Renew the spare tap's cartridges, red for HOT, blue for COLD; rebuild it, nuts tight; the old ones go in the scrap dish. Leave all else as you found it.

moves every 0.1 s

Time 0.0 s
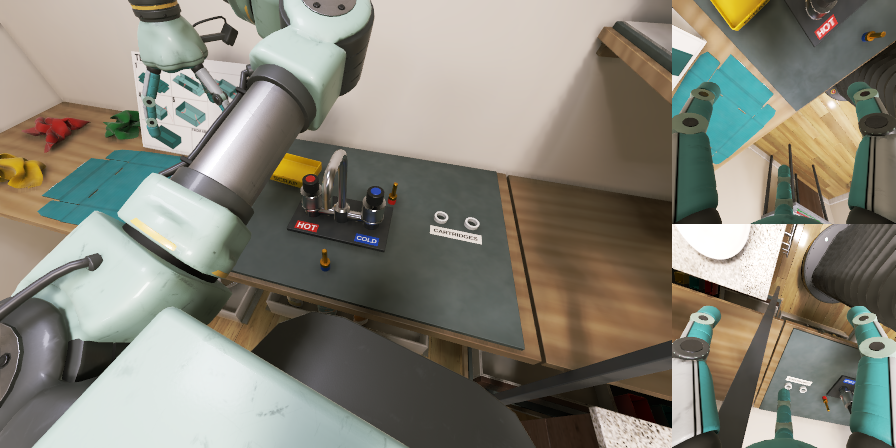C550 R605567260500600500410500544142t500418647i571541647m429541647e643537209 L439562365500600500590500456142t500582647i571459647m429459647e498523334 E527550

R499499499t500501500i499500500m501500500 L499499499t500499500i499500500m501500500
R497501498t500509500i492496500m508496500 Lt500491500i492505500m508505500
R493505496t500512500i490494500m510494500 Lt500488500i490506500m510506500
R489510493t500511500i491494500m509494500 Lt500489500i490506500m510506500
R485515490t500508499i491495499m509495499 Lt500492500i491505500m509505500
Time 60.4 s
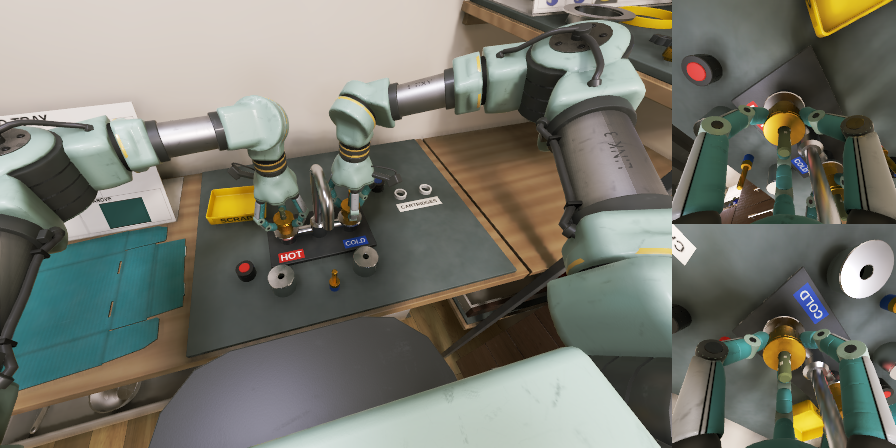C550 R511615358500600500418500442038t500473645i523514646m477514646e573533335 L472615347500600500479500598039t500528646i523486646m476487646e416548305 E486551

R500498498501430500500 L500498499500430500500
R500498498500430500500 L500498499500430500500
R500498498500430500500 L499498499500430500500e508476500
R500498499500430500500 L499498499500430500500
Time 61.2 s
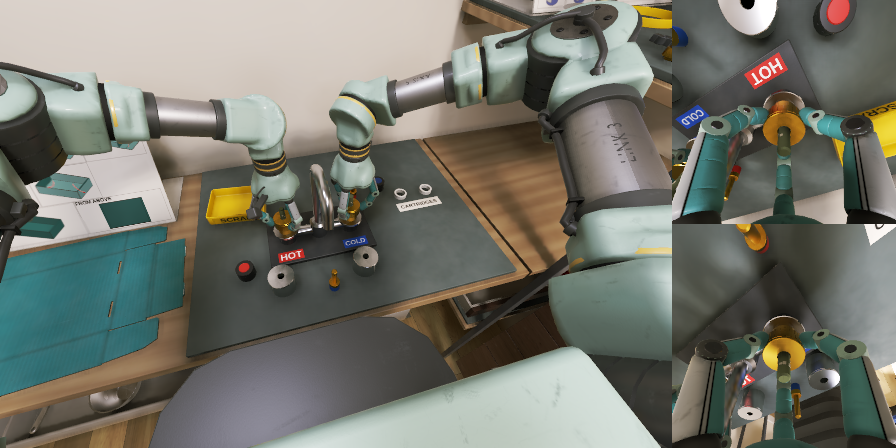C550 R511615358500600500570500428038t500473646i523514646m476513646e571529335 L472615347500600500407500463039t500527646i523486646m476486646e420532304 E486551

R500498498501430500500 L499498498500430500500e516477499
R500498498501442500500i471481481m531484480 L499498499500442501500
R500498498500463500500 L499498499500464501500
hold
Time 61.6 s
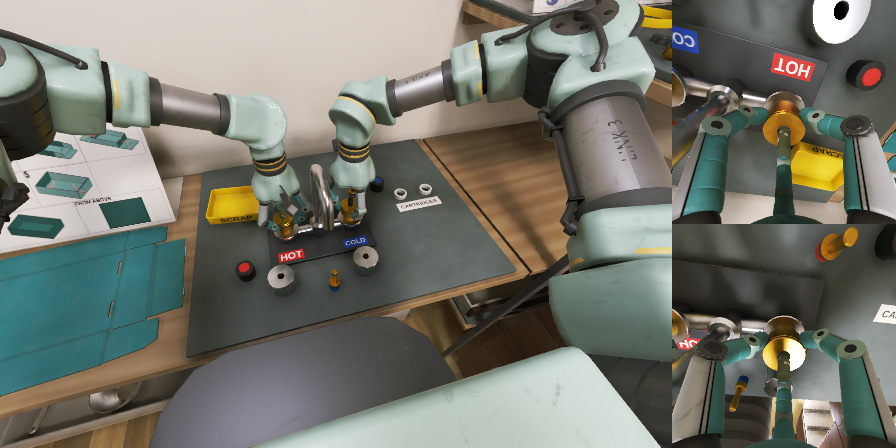C550 R511615358500600500599500485038t500473646i523513646m477513646e571528335 L472615347500600500448500414039t500527646i523486646m476486646e425524304 E486551

R500498499
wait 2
Rt500519492i476486487m524487487 Lt500481492i476514487m524513487
Rt500507498i491495497m509495497 Lt500494498i491505497m509505497
Rt500499500i501500500m499500500 Lt500501500i501500500m499500500
Rt500498500i502501500m498501500 Lt500502500i501499500m498499500
Rt500497500i502502500m498502500 Lt500503500i502499500m498499500
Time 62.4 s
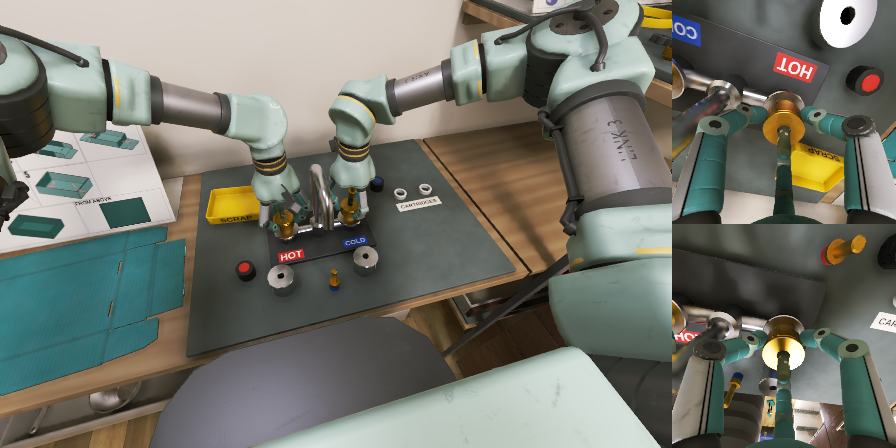C550 R511615358500600500600500493042t500471646i525514646m475514646e571528335 L472615347500600500455500411042t500529646i525485646m475486646e425524304 E486551

Rt500497500i503502500m498502500 Lt500503500i502499500m498498500
L500499498m498499500
Rm498501500 Lt500501500
Rt500499500i502501500m497501500 Li502499500m498499500
Rt500498500i502501500 Lt500501500
R499498498500504500500 L499499498500503500500t500502500i502499500
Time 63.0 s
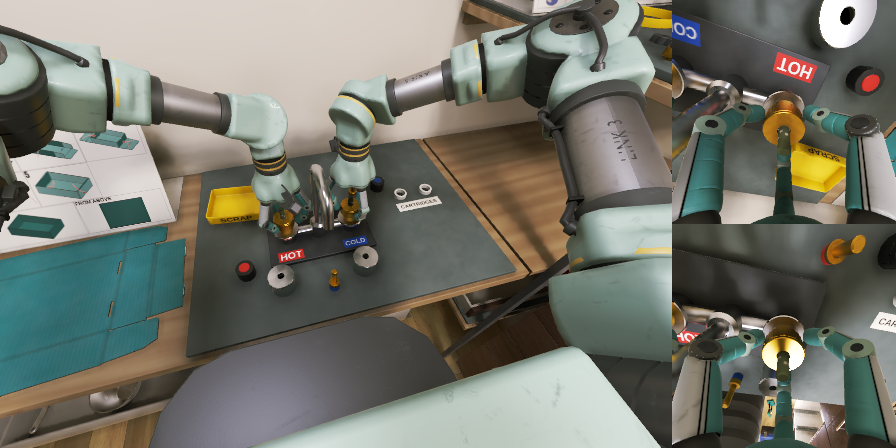C550 R511615358500600500600500493051t500467646i529516646m471517646e571528335 L472615347499600500454499411050t500533646i528483646m471484646e425524304 E486551

R499498498500523500500i501501500 L499499498500522500500m499499500
R499498499500544500500 L499499498500544499500
R500499499500561500500e499503501 L500499499500561499500
R500499499500568500500 L500499499500568500500
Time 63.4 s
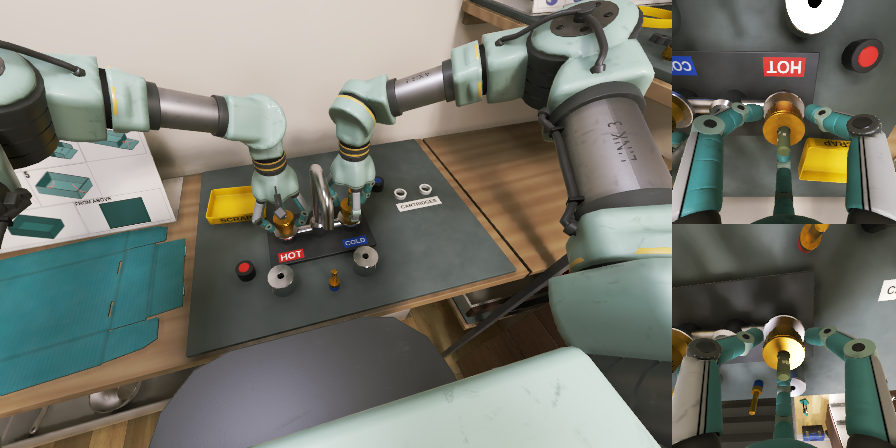C550 R510615358500600500589500455053t500465646i530517646m470517646e571528335 L472615347500600500424500435052t500534646i530483646m471483646e422528304 E486551

R500499498500570499500 L499499499500570500500
R500499498500570499500 L499498498500570500500
R500499498500570499500 L499498498500570500500e491524501
R499499499500570499500 L500499498500569500500
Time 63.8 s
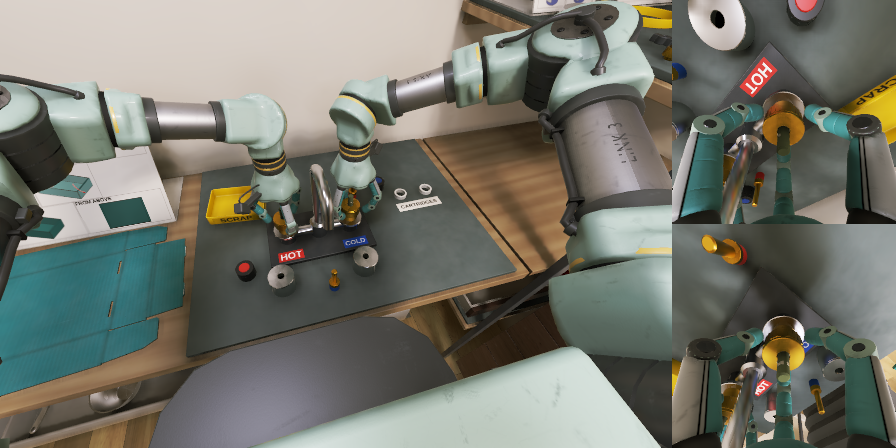C550 R511615358500600500529500404053t500465646i530517646m470517646e572529335 L472615347500600500401500511053t500534646i530483646m470483646e418537305 E486551

R499498499500570499500 L500499499500570500500
R500498499500570499500 L500499499500570500500
R500498499500570500500 L499499499500570500500
R500499498500570500500 L499499499500569500500
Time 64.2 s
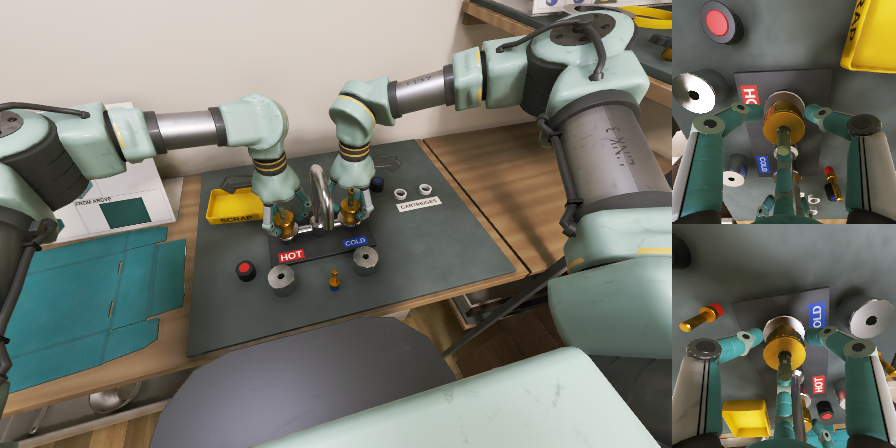C550 R511615358500600500450500413053t500465646i530517646m470517646e573531335 L472615347500600500440500580053t500534646i530483646m470483646e416545305 E486551

R499499498500570500500 L500499498500569500500
R499499498500570499500 L500499498500570500500
R500499498500570499500e499505501 L500499498500570500500
R500499499500566499500 L499499499500566500500
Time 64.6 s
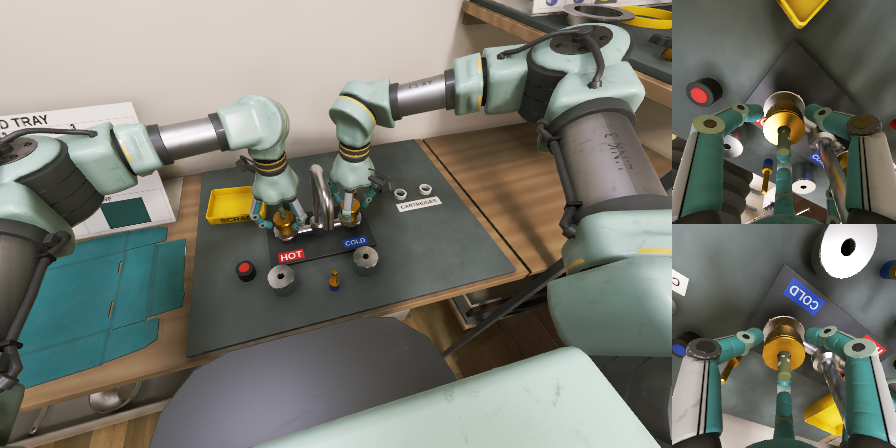C550 R511615358500600500403500477053t500465646i530517646m470517646e574534336 L472615347499600500517500599053t500534646i530483646m470483646e415553305 E486551

R500498499500547500500 L499498499500547499500
R499498499500525500500 L499498499500525500500
hold
L500499498500502500500
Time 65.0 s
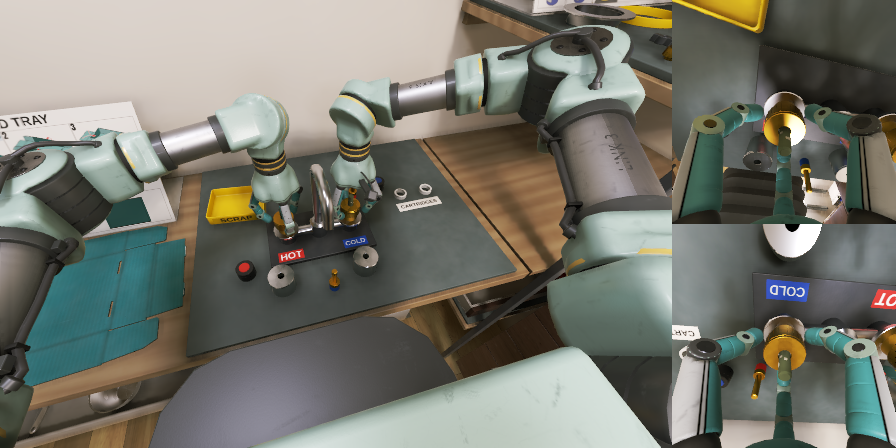C550 R511615358500600500402500518053t500465646i530517646m470517646e574534336 L471615347500600500555500583053t500534646i530483646m470483646e416556305 E486551

hold
R500499498500500500500
hold
Rt500504500i496498500m504498500 Lt500496500i496503500m503502500
hold
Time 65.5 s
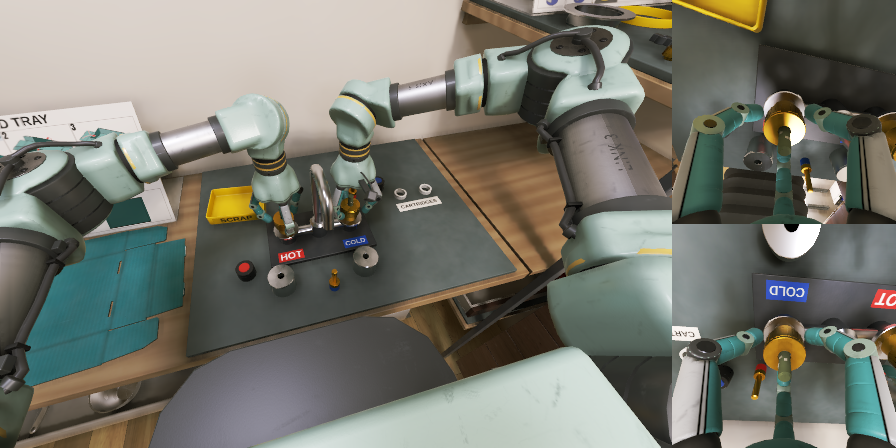C550 R511615358500600500402500518052t500466646i529517646m471517646e574534336 L472615347500600500556500583051t500534646i529483646m471483646e415556305 E486551

Rt500504500 Lm503502500
Rt500504500i496498500m504498500 Lt500496500i496502500m503502500
Rt500504500 Li496502500m503502500
Rt500504500i496498500m499500500 Lt500499500i496502500m503502500
Rt500504499i494497498m506497498 Li499501500m501500500
Rt500514494i482490491m519489491 Lt500490496i487508494m512507495
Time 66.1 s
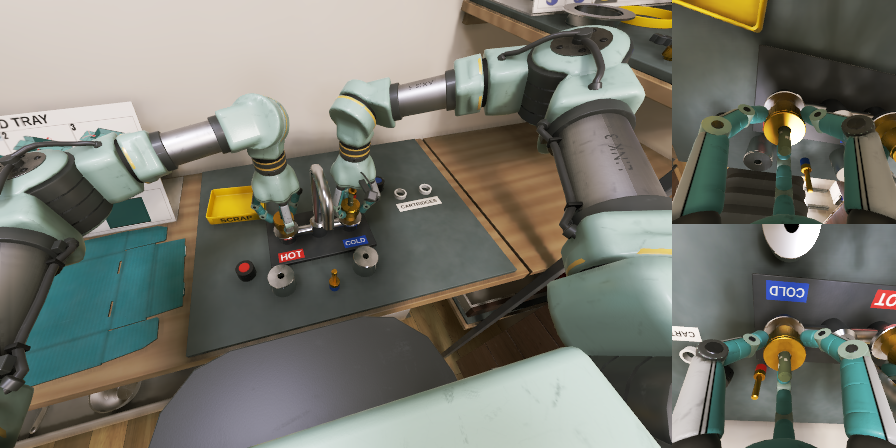C550 R511615358500600500402500518041t500472646i525514646m475515646e574534336 L472615347500600500555500583042t500530646i525486647m475485646e415556305 E486551

Rt500523489i471483483m530482483 Lt500479491i475514486m524514487
Rt500525488i469482481m532481480 Lt500473488i468518479m531518481
R499497499500488500500m531482481 L500498498500488500500
R499497499500466500500 L500498498501466500500
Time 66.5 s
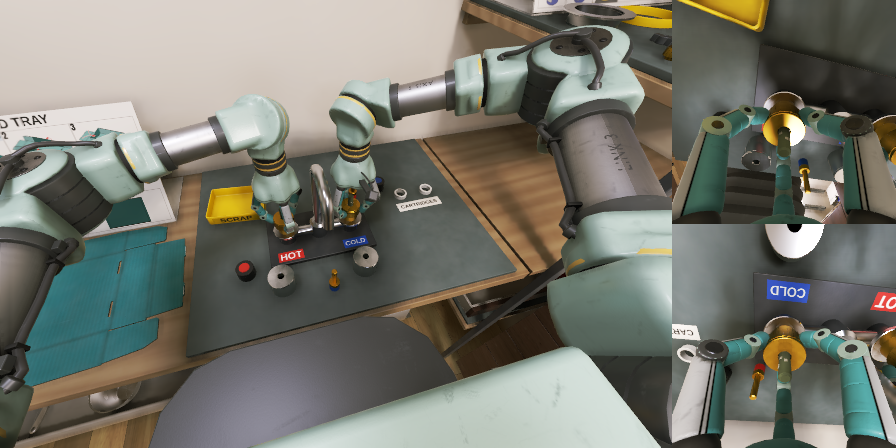C550 R511615358500600500401500512038t500474646i524514646m476513646e574534335 L472615347500600500550500587038t500527645i523487646m477486645e415556305 E486551

R499497499501446500500 L500498498501446500500t500476489
R500497499501435501500 L500498498500434500500
R500497498501431501500 L500498498500431500500
R500497498500430501500 L500497499500430500500
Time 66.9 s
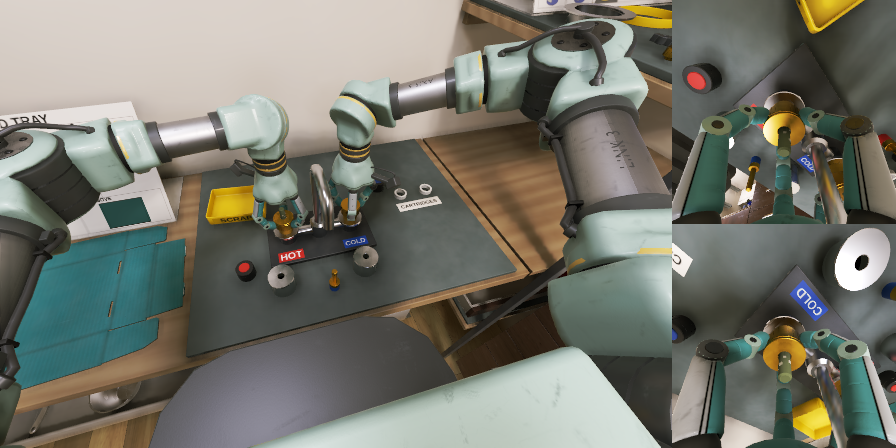C550 R511615358500600500418500442038t500474646i523514646m476513646e574533335 L472615347500600500479500598038t500527645i523487646m477486645e416550305 E486551

R499497498500430500500 L500497499500430500500
R499497498500430500500 L500498499500430500500e507476501
R499497498501430500500 L499498498500430500500
R500497498500430501500 L499497498501430500500
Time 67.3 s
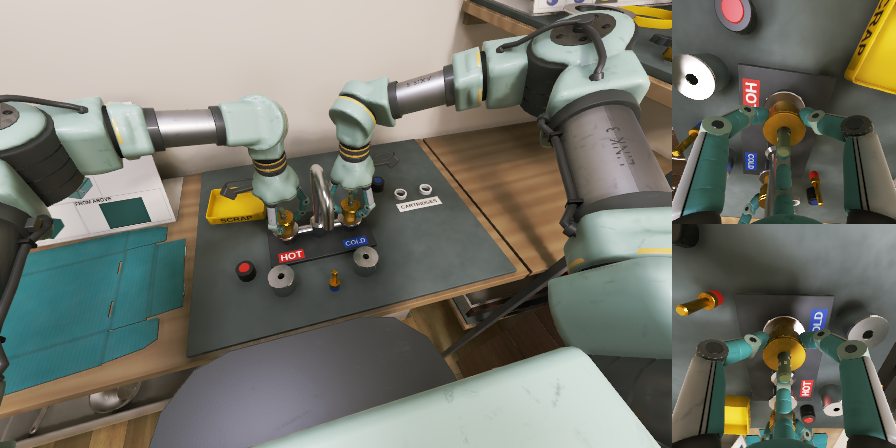C550 R511615358500600500486500401038t500474646i523514645m476513646e572531335 L472615347500600500414500552038t500527645i523487646m477486645e417542305 E486551

R500497498500430501500e494494500 L499497498501430500500
R500497498500430500500 L499498499500430500500
R500497498501430500500 L499498499500430500500
R500497498500430500500 L499498499500430500500m529519482
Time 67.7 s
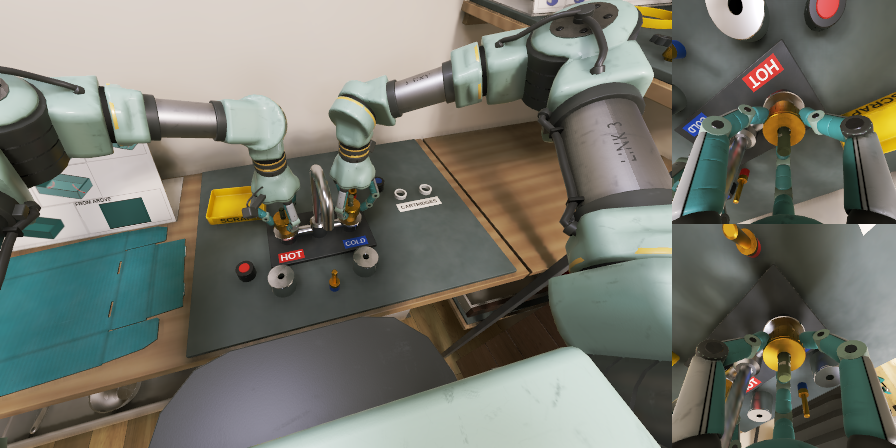C550 R511615358500600500562500422038t500473646i523514645m476513646e571529335 L472615347500600500404500473038t500527645i523487646m477486645e420534305 E486551

R500497498500430501500 L499497498500430500500
R500497498500430501500i471482482m532484481 L499497499500430500500e516477499
R500497498500442501500 L499498499500442500500
R500497498500463500500 L499498499501464500500
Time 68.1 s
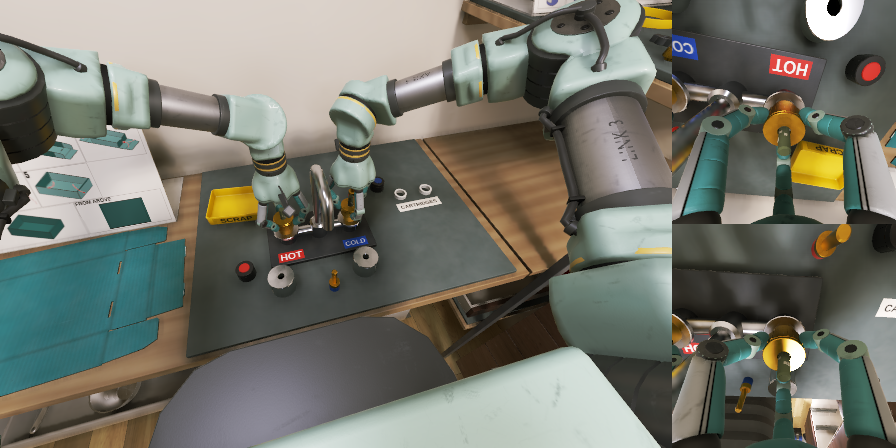C550 R510615358500600500598500479038t500473646i523513645m476513646e571528334 L472615347500600499443500418038t500527645i523487646m477486645e424526304 E486551

hold
L499498498500496500500
hold
hold
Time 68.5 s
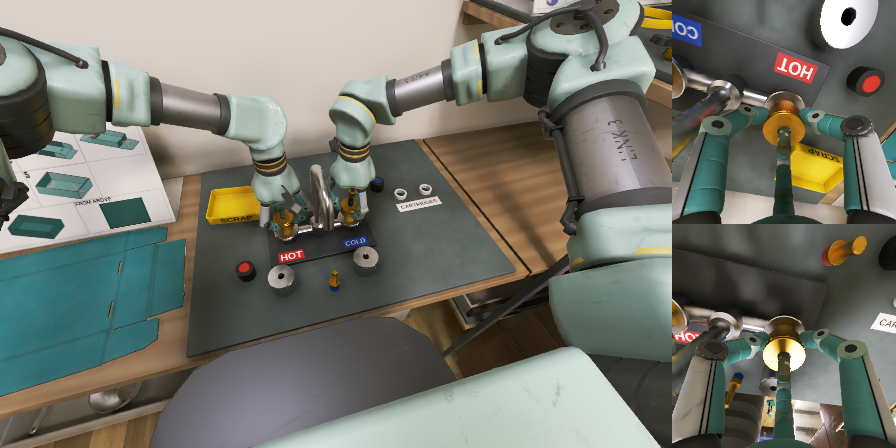C550 R510615358500600500600500494038t500473646i523513645m476513646e571528335 L472615347500600500455500411038t500527645i523487646m477486645e425524304 E486551

Rt500519492i477486488m525487487 Lt500481492i475513487m522515488
Rt500507498i492495497m509495497 Lt500493498i491505497m508505497
Rt500499500i501500500m499500500 Lt500501500i501500500m499500500
Rt500498500i502501500m498501500 Lt500502500i502499500m499499500
Rt500498500i502502500m498502500 Lt500503500i502499500m498499500
Rt500497500i503502500m497502500 Lt500503500i502499500m497499500
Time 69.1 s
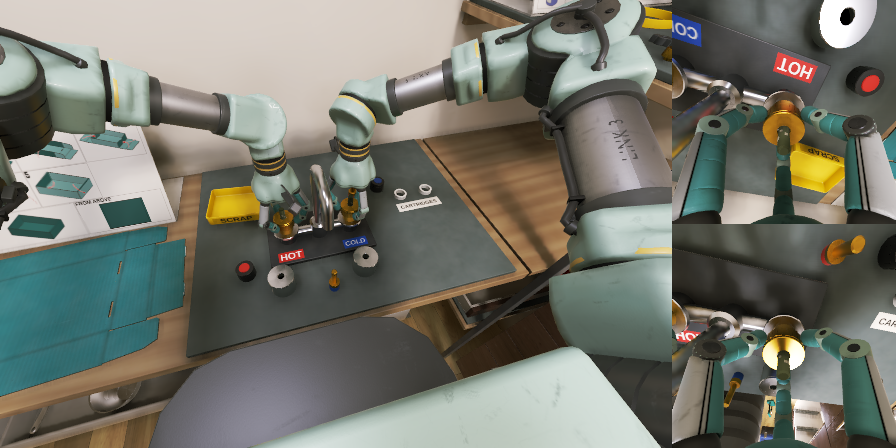C550 R511615358500600500600500493045t500470646i526515646m473515646e571528335 L472615347500600500455500411044t500530646i526485646m474484646e425524304 E486551

Li502499500
hold
Rt500498500i502501500m499501500 Lt500501500i502499500m498499500
Rt500498500m499501500 Lt500502500i502499500
R500499499500504500500m499501500 L500498499500504500500i502499500
R500499499500523500500m499501500 L500498499500523500500m499499500
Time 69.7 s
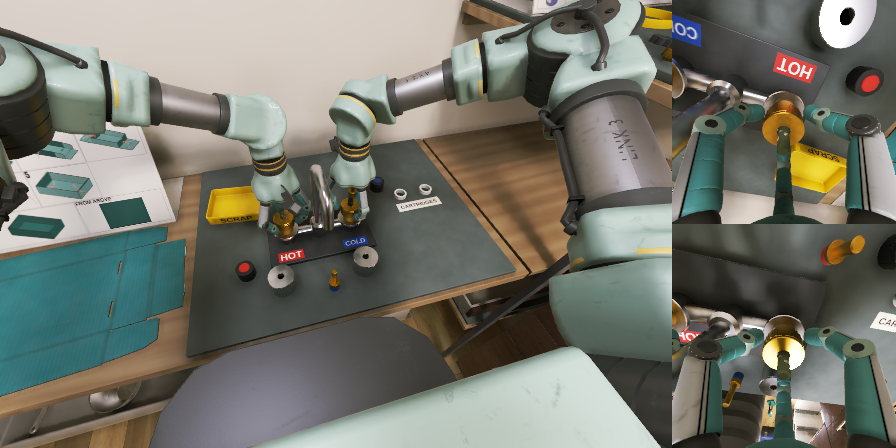C550 R511615358500600500600500493052t500466647i529517646m471517646e571528335 L472615347500600500454500411051t500534646i529484646m471483646e425524304 E486551

R500499499500544500500i501501500 L500498499500544500500i501499500
R499499498500561499500 L499499498500561500500
R499499498500568499500 L499499498500567500500
R499499498500570499500e498503501 L499499498500569500500t500501501m499500501
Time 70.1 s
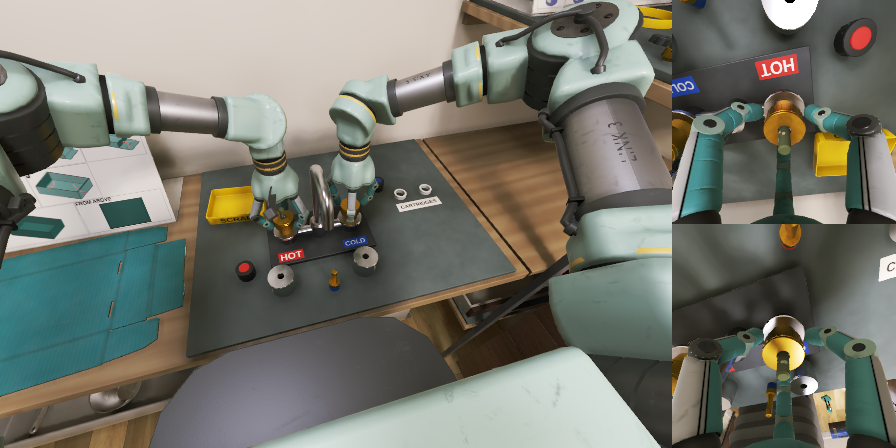C550 R511615358500600500579500438053t500466647i530517646m470517646e571529335 L472615347500600500412499452052t500534646i530483646m471482646e421531305 E486551

R500499499500570499500 L499499498500570500500e491526502
R500498498500570499500 L499499499500570500500
R500498498500570500500 L500499499500570500500
R500498498500570500500 L500499499500570500500
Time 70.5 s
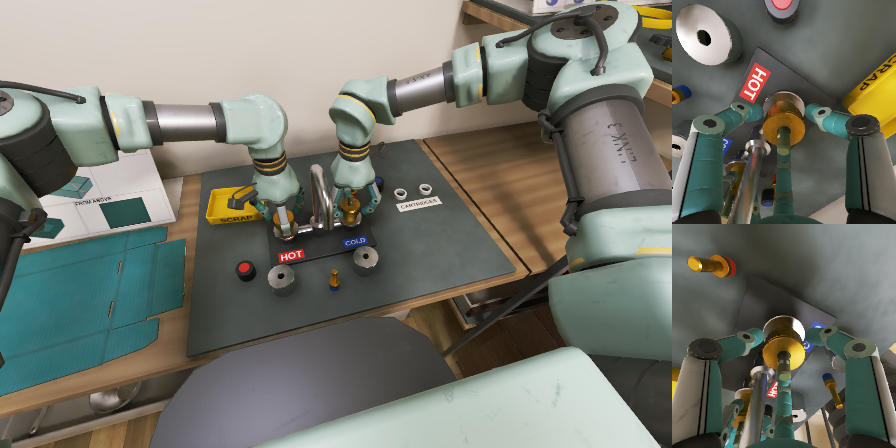C550 R511615358500600500509500400053t500466647i530517646m470517646e572529335 L472615347499600500405500531054t500535647i530483646m470482647e418539305 E486551

R500499499500570500500 L500499498500570499500
R499499499500570499500 L499499498500570500500
R499499499500570499500 L499499498500570500500
R499499498500570499500 L500499499500569500500
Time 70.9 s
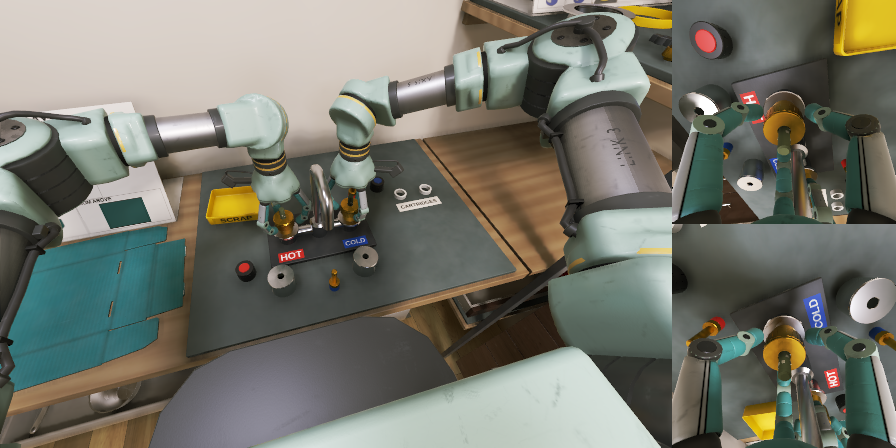C550 R511615358500600500434500425053t500466647i530517646m470517646e573532335 L472615347500600500457500590054t500535647i530483646m470482647e416547305 E486551

R500498499500570500500e499508502 L500499499500569500500e500521500
R500498498500570500500 L500499499500569500500
R500498498500566500500 L499498498500566500500
R500499498500547500500 L499498498500548500500
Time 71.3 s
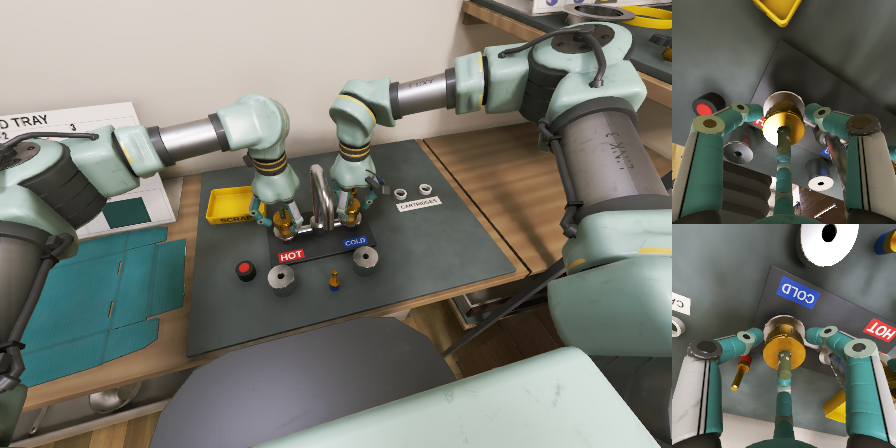C550 R511615358500600500400500496053t500466647i530517646m470517646e574534336 L472615347499600500535500594054t500535647i530483646m470482647e415554305 E486551

hold
R499499499500509500500
hold
hold
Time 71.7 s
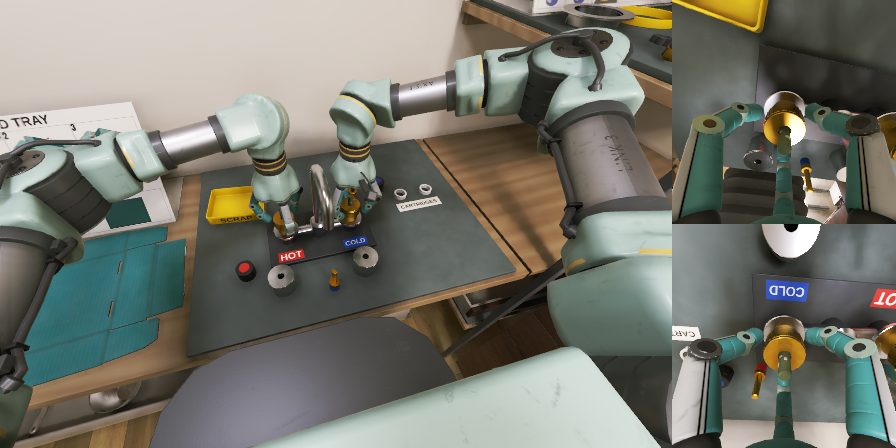C550 R511615358500600500402500519053t500466647i530517646m470517646e574535336 L471615347499600500555500583054t500535647i530483646m470482647e415556305 E486551

hold
Rt500505500i497498500m504498500 Lt500494500i496502500m505503500
hold
Rt500505500i497498500m504498500 Lt500494500i496502500m505503500
Rt500505500i497498500m504498500 Lt500494500i496502500m505503500
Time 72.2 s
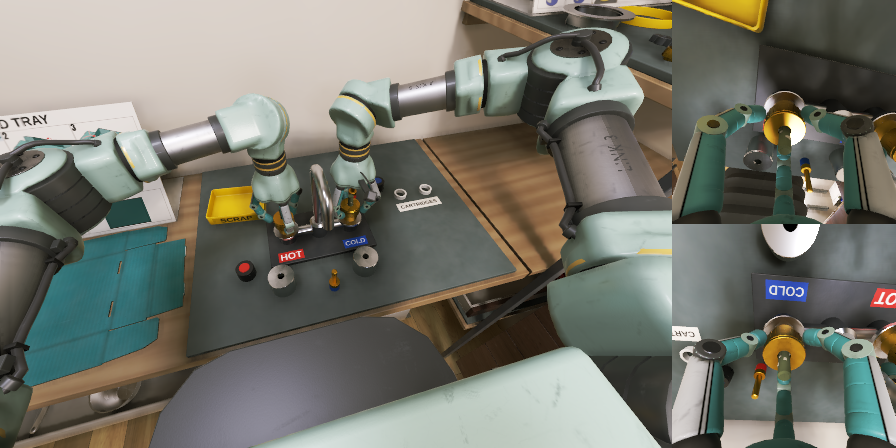C550 R510615358500600500402500519046t500470647i528516646m474515646e574535336 L471615347499600500555500583044t500530647i527484646m474485647e415556305 E486551

Rt500499500i497498500m504498500 Lt500499499i496502500m505503499
Rt500499500i497498501m500499500 Lt500500499i496503500m501501499
Rt500505498i495498499m505496498 Lt500492498i494504498m507505497
Rt500517494i483490492m518489491 Lt500481493i482511491m520512490
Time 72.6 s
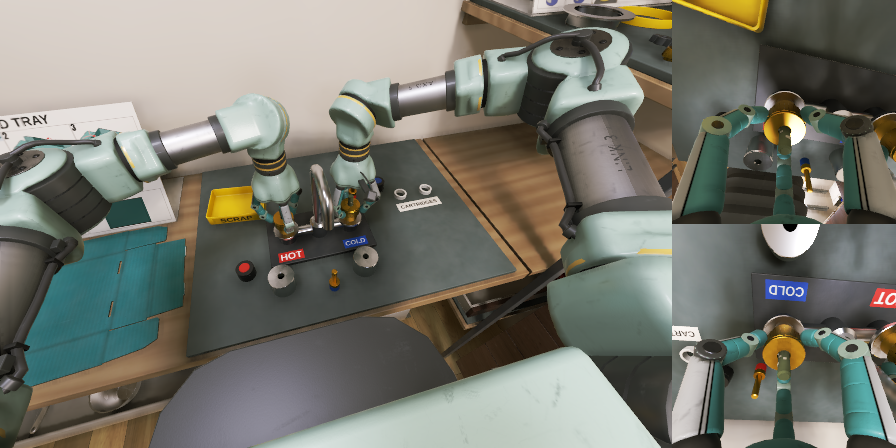C550 R510615358500600500402500518042t500471646i525514647m475514646e574535336 L472615347499600500555500584040t500529647i524486647m475486647e415556305 E486551

Rt500526489i472484484m530483483 Lt500472488i472516483m531518482
Rt500528487i469482481m532481480 Lt500471485i469518480m534519479
R500498498500488500500 L500498498500488500500t500477490i476515486m527516485
R500497498500466500500t500526487 L499498498500467500500t500478490i477514487m526515486
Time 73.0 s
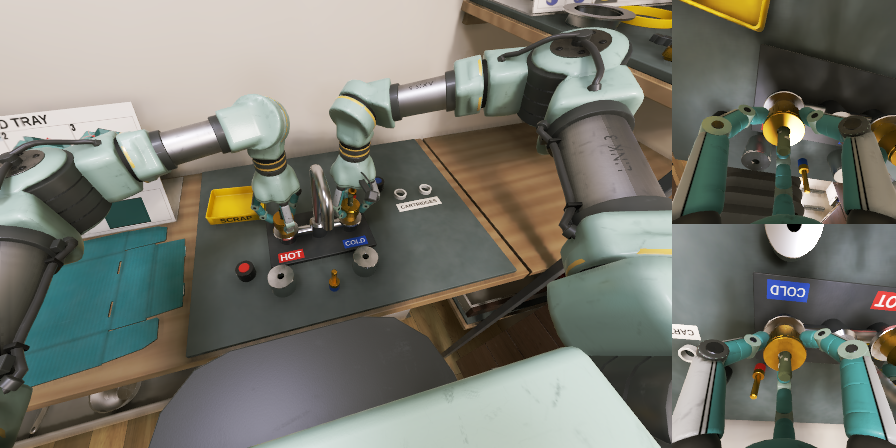C550 R511615358500600500401500512039t500474646i524514646m476514646e574535335 L472615347499600500550500587038t500527646i524487646m477486646e415556305 E486551

R499497498500445500500 L499498498500446500500t500480491i478513488m524515487
R499497498500434500500e493492500 L499498498501435500500t500478491i476513487m525516486
R499497498501431501500 L499498498501431500500t500476489i473515484m528518483
R499497498501430501500 L499498498501430500500t500473487i470517482m530520481
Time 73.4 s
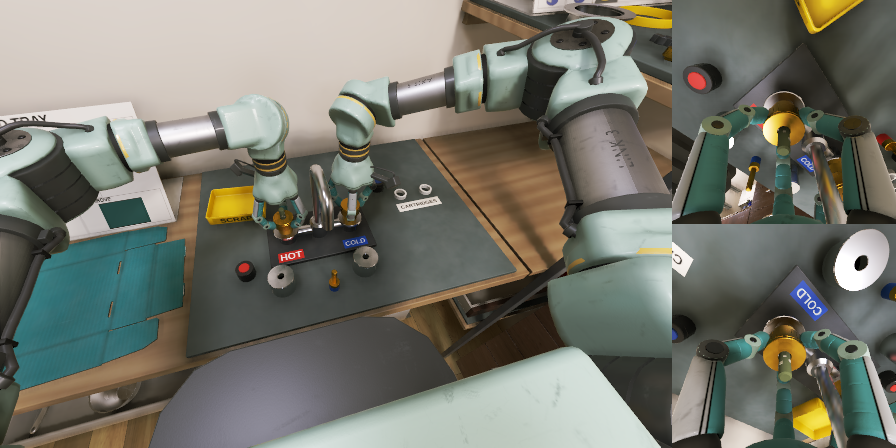C550 R511615358500600500419500442039t500474646i524515646m476514646e573532335 L472615347499600500479500598038t500527646i523487646m477486646e415549305 E486551

R500497498500430501500 L499498498500430500500t500479491i476513488m524516487
R500497498500430500500m532483480 L500498498500430500500t500477490i475514486m526517485
R499497498500430500500 L500498498500430500500t500479491i476514487m525517486
R499497498501430500500 L500497498501430500500t500480491i478513488m523516487
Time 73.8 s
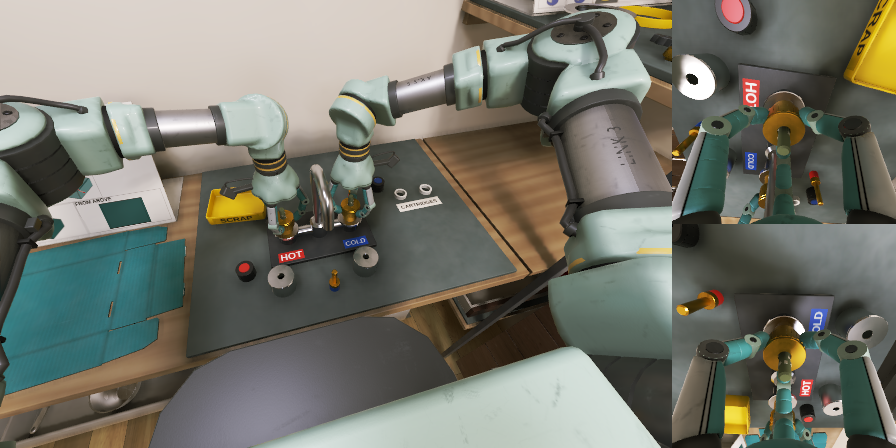C550 R511615358500600500486500401039t500474646i523515646m476514646e573531335 L472615347500600500414500551038t500527646i523486646m477486646e417542305 E486551

R500497498501430501500 L499497498501430500500
R500496498500430501500e495495500 L499497498500430500500
R500496498500430500500e494494500 L499497498500430500500t500478491i476513487m525517486
R500496498500430500500e493494500 L500496499500430500500t500476489i473515484m528519483
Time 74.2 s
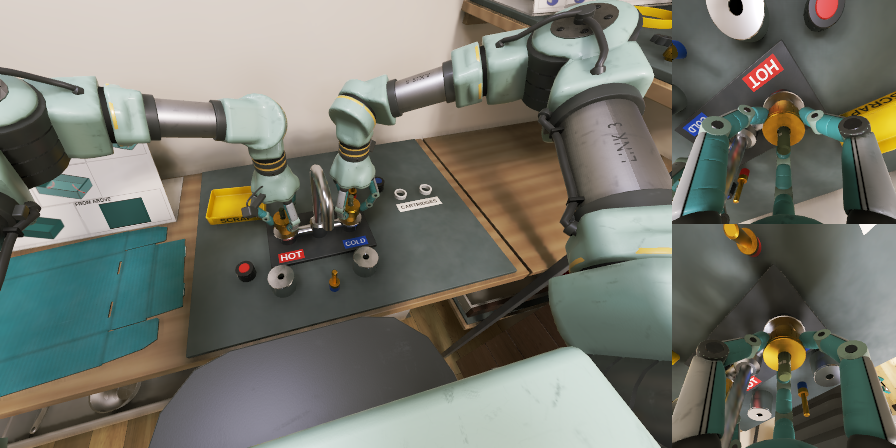C550 R511615358500600500563500422039t500474646i523514646m476514646e572529334 L472615347500600500404500473038t500527647i523486646m477486646e419534304 E486551

R500496498501430501500e495495500 L500496498501430500500t500477490i474515486m526518485e515475499
R500495498500430501500e496497500 L499496498501430500500t500476489i473515484m528519483e516476499
R500496498500442500500 L499496498501442500500t500474487i470517482m530520481e514481499
R500498499500464500500 L499498499500464500500t500472486i469518480m532521479e509491500
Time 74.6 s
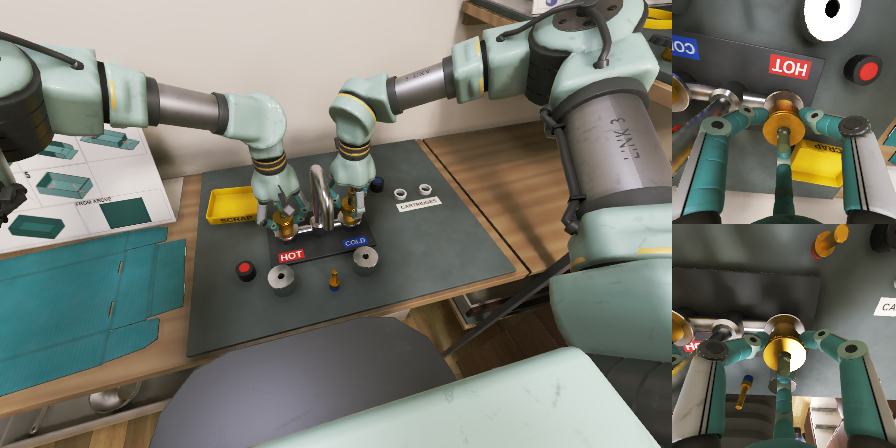C550 R510614358500600500599500486039t500474646i524514646m476514646e571527335 L472614347500600500448500414038t500527646i523486646m476486646e424525304 E486551

R500499499500484500500
Lt500475488i472517483m529519482
Lt500480492i478513489m523516488
hold
R500497499m533483480 L500497498
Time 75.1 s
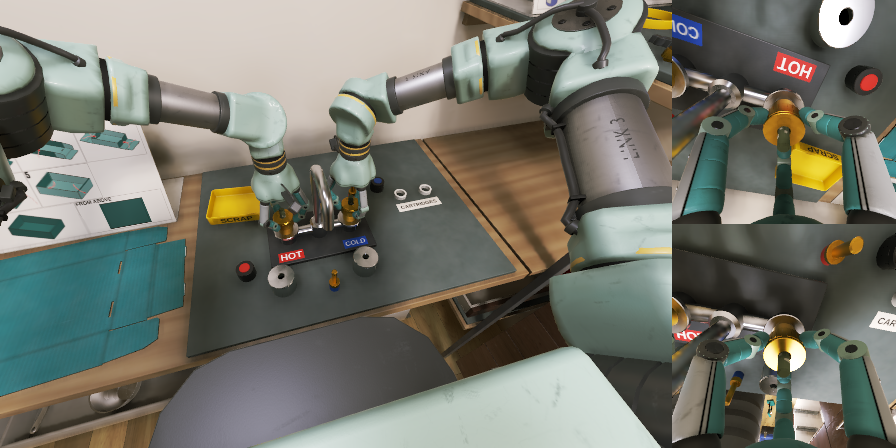C550 R511614358500600500600500494039t500474646i524514646m476514646e571527335 L472614347500600500455500411038t500527647i523486646m476486646e425524304 E486551

R500489499500501500500 L500489498
R500479499500503500500 L500479498500502500500
R500465499500507500500 L500466499500507500500
R500458498500511500500 L499459498500511500500
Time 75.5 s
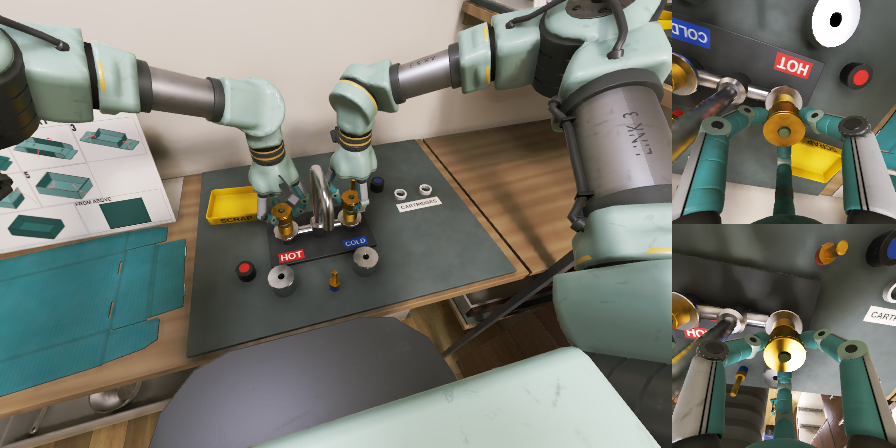C550 R511607358500600500599500489039t500474646i524514646m477514646e571524333 L472607347500600500451500413038t500527647i523486646m476487646e425521303 E486551

R503459502500514500500 L495461498500513500500t500477490i475515486m527517485
R509467507500515500500 L489470497500513500500t500474488i472517483m530518482
R521482518500519500500 L476487497500516500500t500472486i470519480m533520479
R531498528500524499500 L462503497500521500500
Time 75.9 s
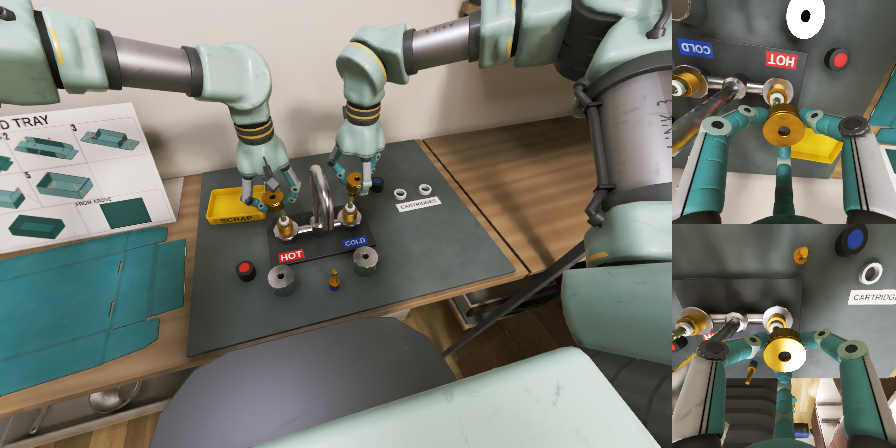C550 R515598362500600500595500470039t500474646i524514646m477514646e574518331 L467599347500600500437500422038t500527647i523486646m477486646e421517300 E486551

R537518533500529499500 L452521496500526500500
R537534532500532499500 L450534496500530500500
R531548526500532500500 L454545496500531500500
R524556520501532500500 L461552496500531500500e471547497
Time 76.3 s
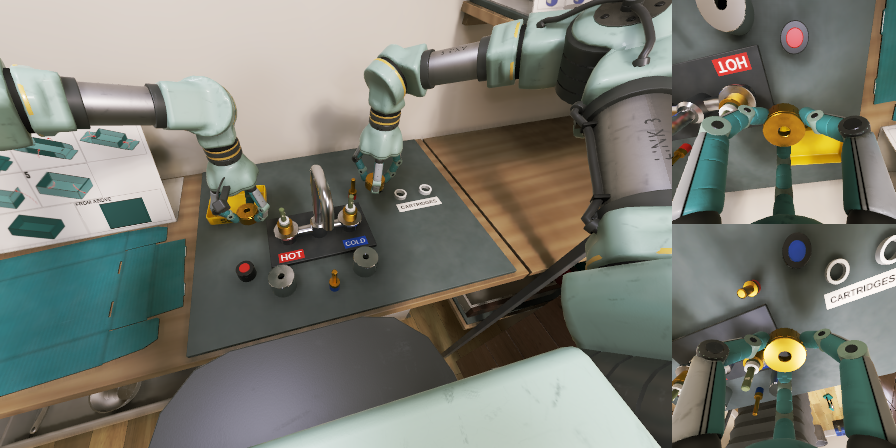C550 R525607372500600499581500442039t500474646i524514646m477514646e580526332 L453608346500600500417500444038t500527646i523486646m477486646e406527297 E486551

R516561512501528500500 L472556496500528500500
R510559506501524499500 L481556496500524500500
R505549502500516500500 L490547497500516500500
R502535500500510500500 L495535498500509500500
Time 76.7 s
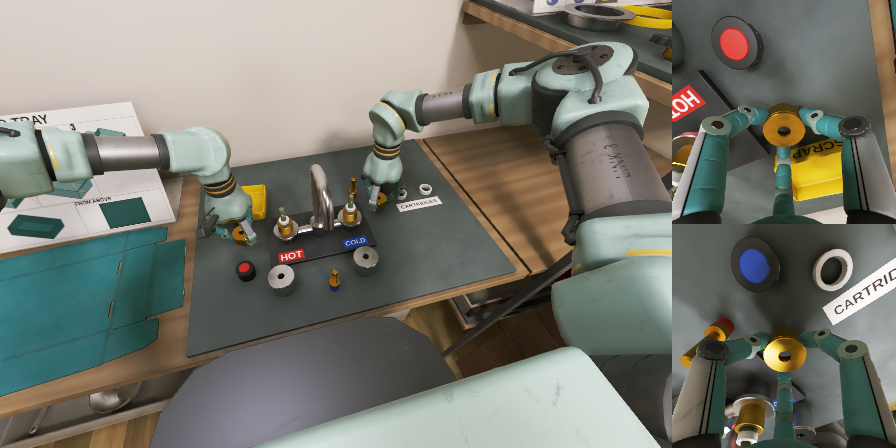C550 R530629376500600499559499420039t500474646i524514646m477514646e580538335 L445629345500600499404500472038t500527646i523486646m477486646e400542296 E486551

R500519499 L499519499
hold
R499500498501500500500
L500498498501500500500
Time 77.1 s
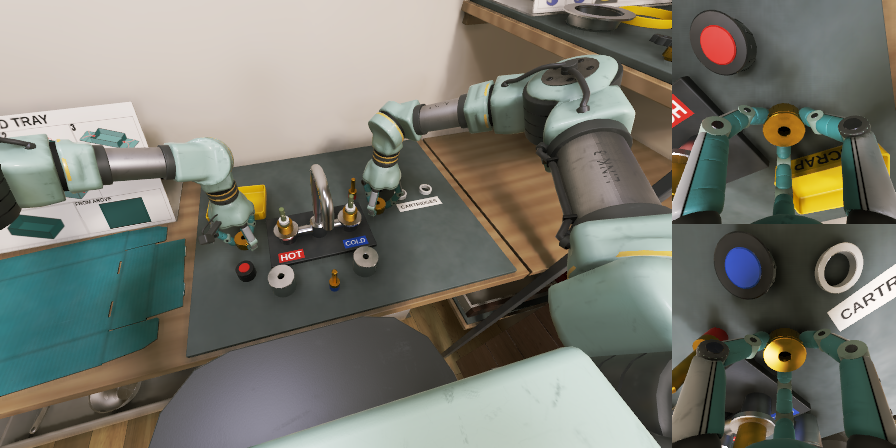C550 R530632376500600500557500418039t500474646i524514646m477514646e579542335 L445632345500600500404500474038t500527646i523486646m477486646e400546297 E486551

hold
hold
hold
Rt500513495i484490493m518491493 Lt500485494i483510492m517512492
Rt500501500i499500500m501500500 Lt500500501i499500500m501500500
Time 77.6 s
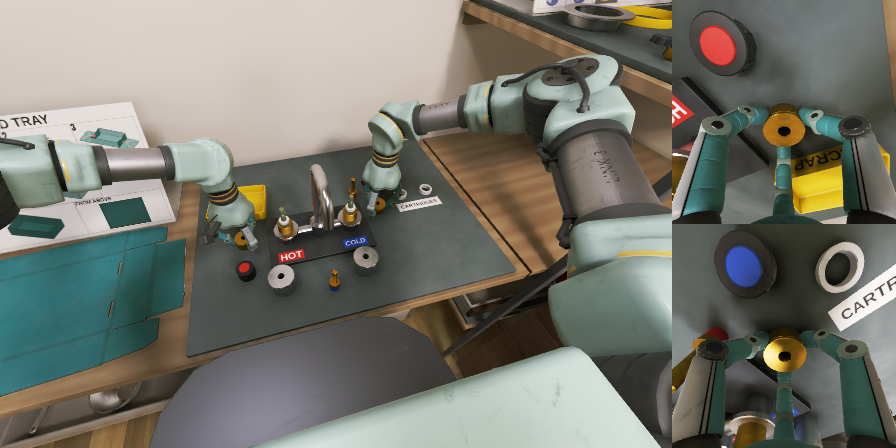C550 R530632376500600500558500418039t500474646i524514646m476515646e579542335 L445632345500600500403500474038t500527647i523486646m476486646e400546297 E486551

Rt500499500i501501500m499501500 Lt500501500i501499500m499499500
Rt500498500i502501500m498501500 Lt500502500i502499500m498499500
Rt500497500i502501500m498501500 Lt500503499i502499500m497499500
Rt500497500i503501500m497501500 Lt500506500i505498500m496498500
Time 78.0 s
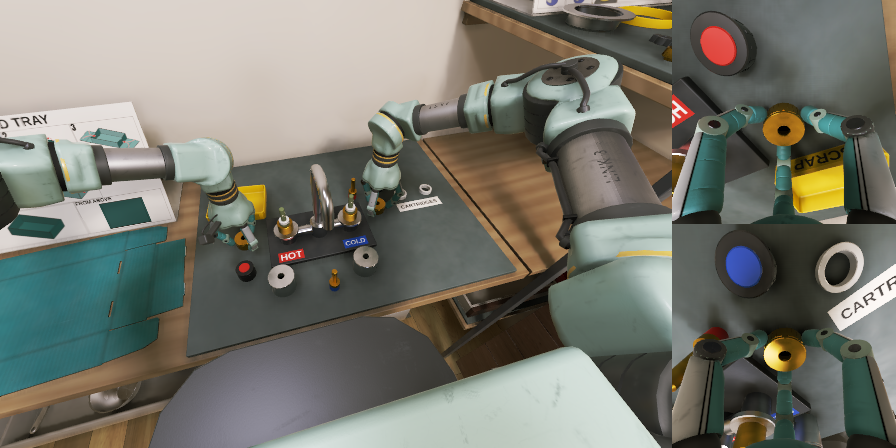C550 R530632376500600500558500418046t500470646i527516646m473516647e579542335 L445632345500600500403500474045t500531647i526484646m473484647e400546297 E486551

Lt500505500
Rt500497500 Lt500503500i503499500
Rm499501500
Rt500498500m499500500
Ri501500500m499500500
Rt500499500
R500494498500501500500 L500496499
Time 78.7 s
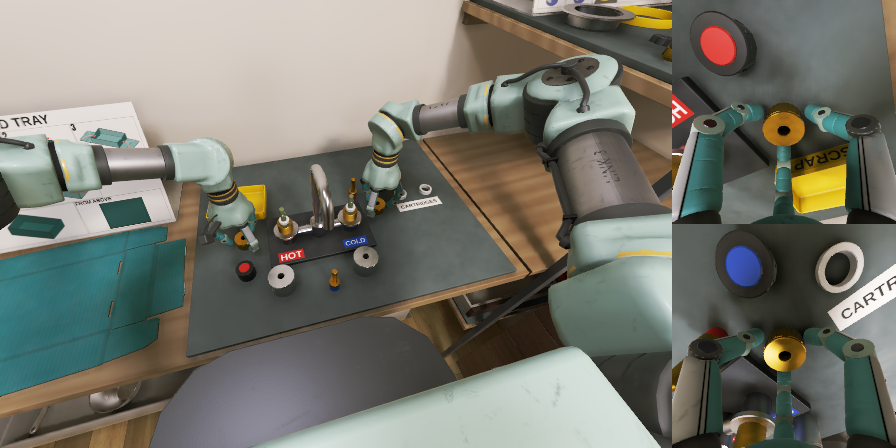C550 R530632376500600500558500418052t500466646i529517646m471517647e579542335 L445632345500600500403500474053t500535647i530483646m470483647e400546297 E486551

R500486498500502500500 L500490499500501500500
R499473498500510500500e497484499 L500482499500506500500
R498460497500522500500 L501476500500514500500
R495451494500536499500 L505473503500524500500
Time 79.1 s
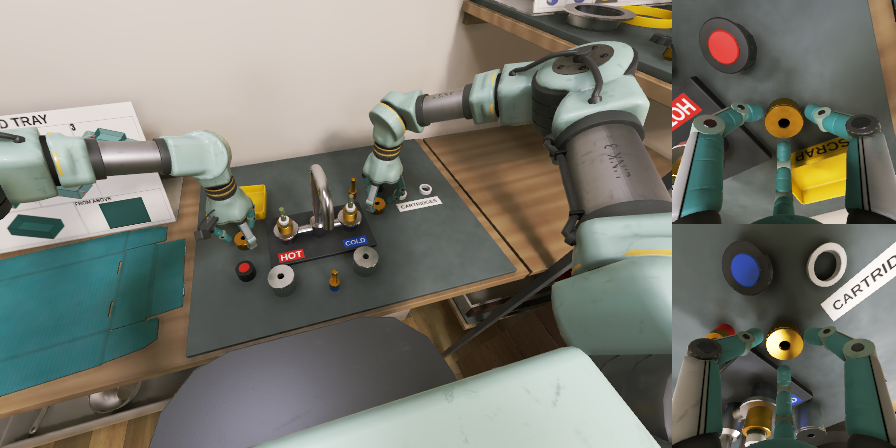C550 R530625376500600500549500413053t500466646i530517646m471517647e580537334 L445628345500600500402500480053t500535647i530483646m470483647e400544296 E486551

R491447491500546499500 L511473509500534500500
R486449486500552499500 L516476515500540500500
R480454481499554500500 L519481518500544500500
R475460476499555500500 L521484520500546500500
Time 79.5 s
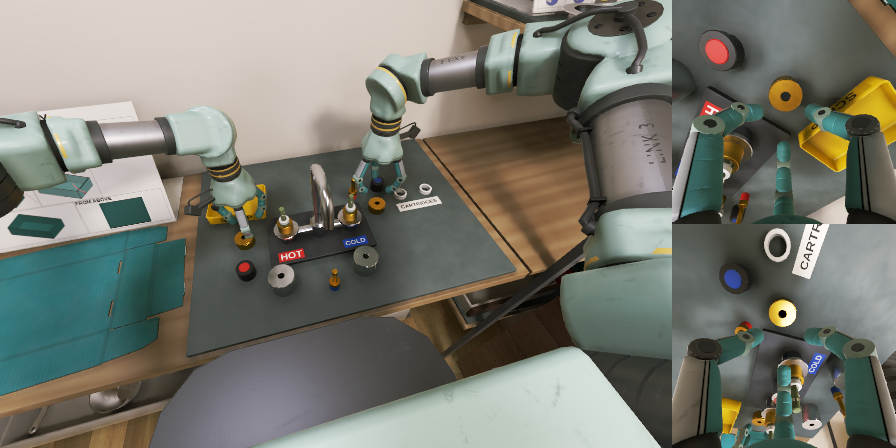C550 R526609372500600500495500400053t500466646i530517646m471517647e580527332 L449620350500600500402500522053t500535647i530483646m470483647e404543299 E486551

R470467472499555500500 L522486520500547500500
R467476469500553499500 L522487520500547500500
R466487468500547499500 L522488520500547500500
R472499473500539500500 L522489521501546500500
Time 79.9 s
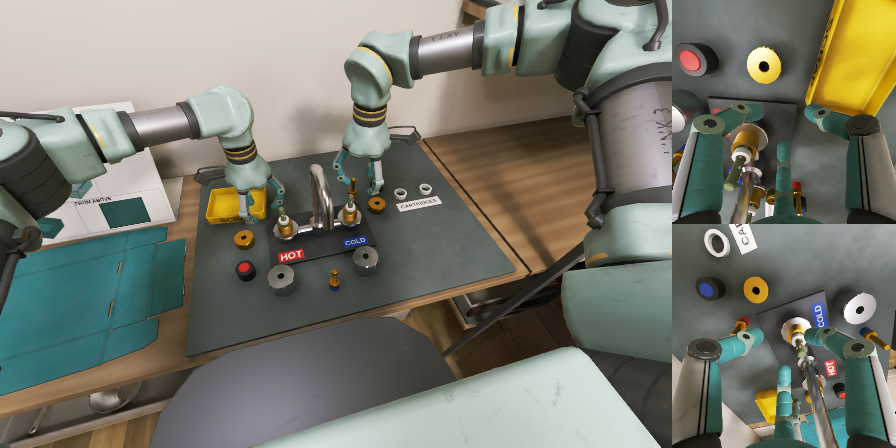C550 R515600363500600500438501421053t500466646i530517646m471517647e576521332 L457615357500600499428500570053t500535647i530483646m470483647e412546303 E486551

R481512482500530500500 L524489522501544500500e536510514
R491520490500520500500 L522490521501538500500e536508513
R497523495 L519492517500528500500e532506510
R500518498500504500500 L513495511500518500500e523505506
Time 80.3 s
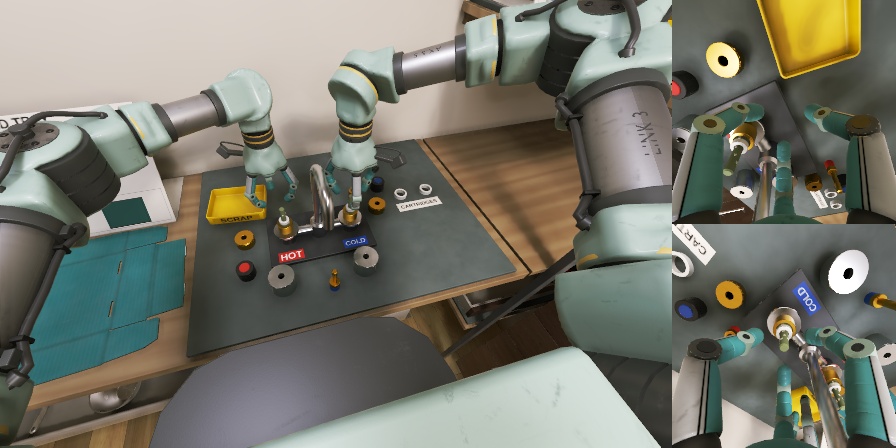C550 R511606358501600500419501442053t500466646i530517646m471517647e573524333 L464613365500600500467500594053t500535647i530483646m470483647e423549307 E486551

hold
R499503498
hold
hold
